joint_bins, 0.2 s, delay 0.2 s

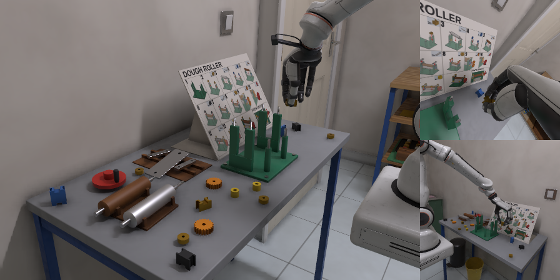R joints 21 -5 127 -48 35 54, 515 -226 163, 2 1 -100, 59 -81 1, 14, tips 21 51 176, 29 85 178, 6 86 177, -18 81 173, -39 84 155. Torso joints 483. Base. Camera 51 881 496, 54 -76 -38, -81 -58 1

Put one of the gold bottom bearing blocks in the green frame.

111 134 119 114 162 156 0 128 128 128 128 128 128 128 128 128 128 128 128 128 128 128 128 128 128 128
